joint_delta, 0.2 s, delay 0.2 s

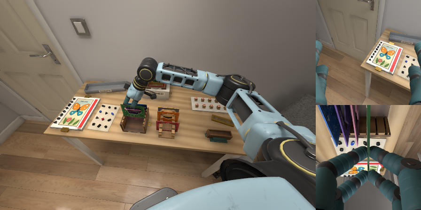R joints 72 39 -72 99 80 -69 -94, 531 -57 988, 22 42 -88, -87 49 1, 0, tips 19 -6 130, 19 7 131, -19 5 131, -19 -6 130. L joints 5 46 54 141 -112 92 -78, 413 404 1243, 93 -4 -36, -4 -100 1, 112, tips 19 66 131, 19 -66 131, -19 -66 131, -19 66 131. Torso joints 722. Base. Head -24 49. Camera 124 -31 1419, 60 -27 -75, -41 -91 0

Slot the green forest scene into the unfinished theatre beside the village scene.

R485491488485489509495500t500511495i500484492m500486493r500514493 B500500500 E500500
